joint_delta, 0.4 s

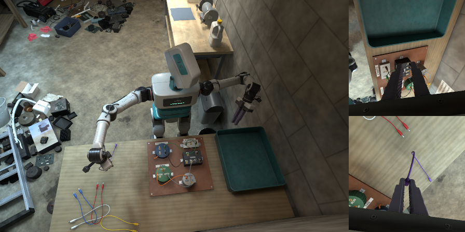R joints 122 43 -116 42 -74 115 -124, 498 -480 282, -18 -1 -98, -85 -50 16, 11. L joints 76 101 -36 118 -58 89 123, 355 365 321, 45 -36 -82, 89 18 41, 20. Torso joints 370. Base. Camera 889 -208 1411, -50 13 -86, 16 98 6

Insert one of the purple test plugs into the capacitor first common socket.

R500328494348420445357489 L500500500500501500499500 B500500500
